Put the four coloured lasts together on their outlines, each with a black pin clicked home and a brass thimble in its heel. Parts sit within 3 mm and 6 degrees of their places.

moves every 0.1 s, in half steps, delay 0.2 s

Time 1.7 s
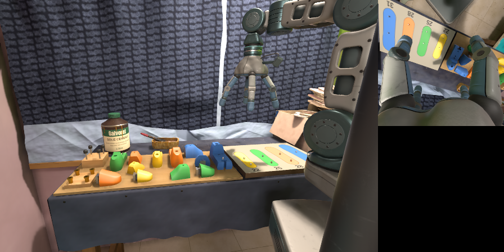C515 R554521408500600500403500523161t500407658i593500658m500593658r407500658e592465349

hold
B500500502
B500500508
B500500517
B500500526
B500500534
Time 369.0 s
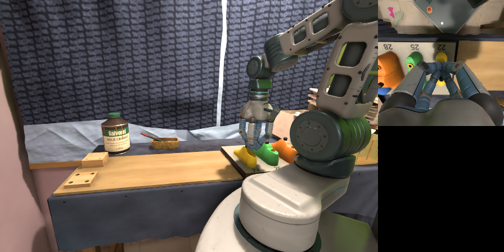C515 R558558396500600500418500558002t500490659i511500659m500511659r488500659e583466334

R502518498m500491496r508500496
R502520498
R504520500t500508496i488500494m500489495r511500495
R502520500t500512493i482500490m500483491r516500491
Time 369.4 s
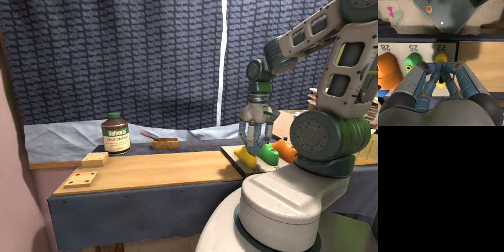C515 R558560396500600500418500558001t500490659i511500659m500510659r489500659e583466335

R502518500t500513493i481500489m500482490r517500490
R502520498t500513493i480500489m500482490r518500490
Rt500514492i479500488m500481489r519500489
R504520498i478500487m500480488r520500488
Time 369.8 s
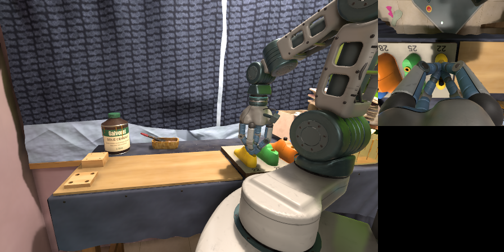C515 R558562396500600501418499558000t500491659i510500659m500509658r489500658e583465335

Rt500515492i477500487m500479488r521500488
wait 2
R504510498t500512492i480500488m500482489r518500489
R502496498t500495498i499500496m500501497r499500496
R492470501t500476500i526500499m500527500r474500500
R480442502498500498500t500458501i538500499m500539500r463500500
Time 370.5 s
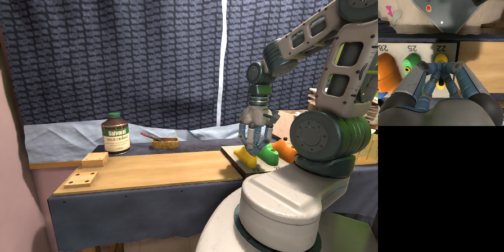C515 R558561396500600501418499558000t500491658i510500659m500509658r489500658e583466335

R460426506t500466500i535500500m500536500r465500501
R445424508r479500499
R431428509i509500499
R421434510
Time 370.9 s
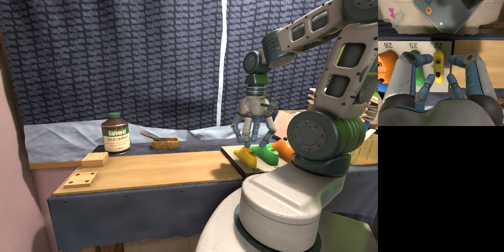C515 R551547397501600500418501558076t500452658i546500658m500546658r454500658e584466335

R417444511498500500500
R419456511
R431470509
R445482508
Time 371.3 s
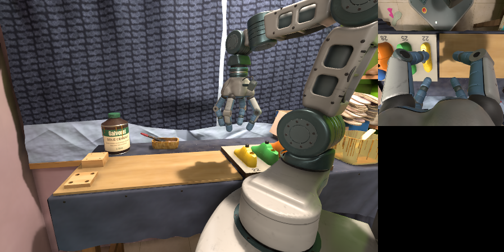C515 R535535399501600499418501558080t500451657i549500657m500549657r451500657e579466344

R462492506
R478498504
R490500501
hold
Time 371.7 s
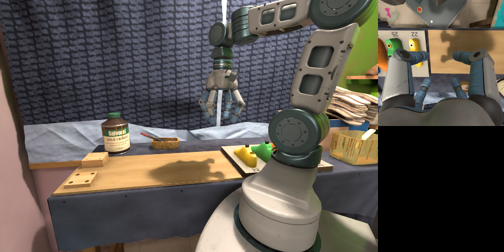C515 R526533400501600499419502558080t500451657i549500657m500549657r451500657e575465349

hold
hold
hold
hold
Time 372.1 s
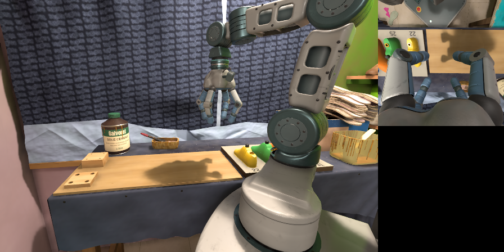C515 R525533400501600499418501558080t500451657i549500657m500549657r451500657e575465349

hold
hold
hold
hold
